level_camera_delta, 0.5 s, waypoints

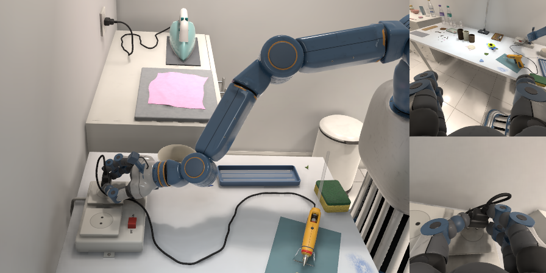R -174 666 821, -94 32 16, 6 -31 95, 24, tips 0 -23 115, 17 22 117, -17 25 118. L 765 472 621, -83 39 -41, -49 -12 86, 115, tips 0 72 116, 15 -71 117, -15 -71 117. Camera 753, 4 54 84, 100 -7 0

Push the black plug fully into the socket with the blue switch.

R501515500500501500485t500523484i499479487m502476486 L500500500
